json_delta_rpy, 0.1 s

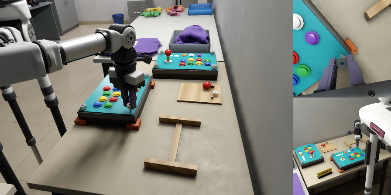R 597 39 87, 0 -1 -100, 95 -32 0, 20. Base. Camera 881 -501 480, -32 79 -52, 94 34 -7

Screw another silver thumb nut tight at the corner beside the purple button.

{"arm": {"position": {"x": 0.6, "y": 0.0, "z": -3.2}, "grip": 0.00}}
